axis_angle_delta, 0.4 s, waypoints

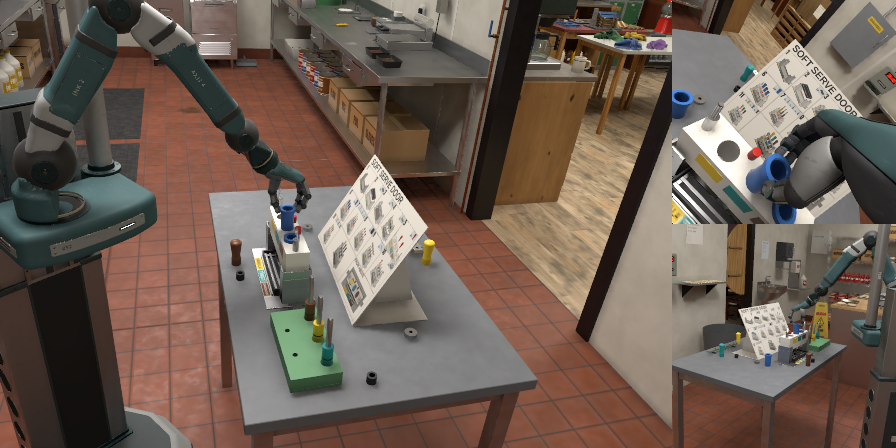R 279 470 1055, 2 2 -100, 44 90 2, 33, tips 15 22 124, 22 70 125, 4 70 125. Base. Camera 1157 -431 1714, -55 68 -49, 75 65 7

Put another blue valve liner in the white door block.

position: 0.0 0.0 -1.0; rotation: -0.75 0.57 -0.35 0.9; gripper: 1.8; thumb: 0.0 1.1 -0.2; index: -0.1 -0.7 -0.1; middle: 0.1 -0.5 -0.2
base: 0.0 0.0 0.0
